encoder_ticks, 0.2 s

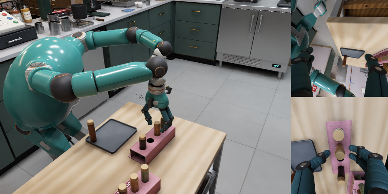R joints 125 77 -84 72 -76 96 -128, 602 -362 933, 0 0 -100, 87 -48 0, 46, tips 0 -32 145, 12 31 146, -12 31 146. L joints 123 37 -78 67 -36 81 23, 482 -101 937, -51 -53 -67, 81 -57 -17, 126, tips 0 75 145, 12 -74 147, -12 -74 147. Torso joints 344. Base. Camera 671 -1083 1491, -13 85 -52, 99 13 -3
3470,2923,1093,2868,1181,3142,594,46,0,-32,145,12,31,146,-12,31,146,3452,2465,1155,2808,1640,2970,2308,126,0,75,145,12,-74,147,-12,-74,147,344,0,0,2048

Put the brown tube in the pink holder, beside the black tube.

3497,2922,1064,2862,1195,3142,589,48,0,-32,145,12,32,146,-12,32,146,3453,2466,1155,2809,1640,2969,2309,126,0,74,146,12,-74,147,-12,-74,147,343,0,0,2048
